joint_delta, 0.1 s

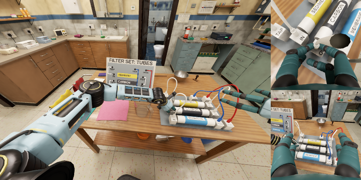R joints 19 22 26 135 52 -93 82, 497 -301 310, 87 32 -37, 34 -94 0, 112, tips 18 -67 131, 19 66 131, -19 66 131, -19 -66 131. L joints 83 14 -100 80 -112 42 -62, 569 -85 57, 40 -46 -79, -74 -67 1, 8, tips 19 13 130, 19 -10 130, -19 -36 131, -19 -16 114. Torso joints 654. Base. Head 17 41. Camera 131 25 563, 72 22 -66, 30 -95 0

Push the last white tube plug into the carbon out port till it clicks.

R502501498496499501500500t500501500i500500499r500500500 L490491495482502496492492t500476488i500536474m500500500r500500500 B500500500
